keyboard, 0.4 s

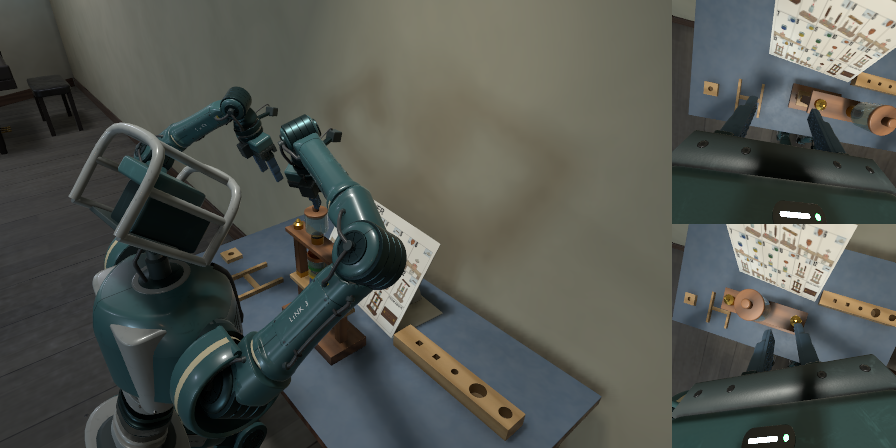R -36 469 867, 17 90 39, 91 0 -41, 29. L -187 488 1094, 27 94 20, 60 0 -80, 71. Base. Camera 924, -1 51 86, 100 3 0

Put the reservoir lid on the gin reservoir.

R> d13 s39
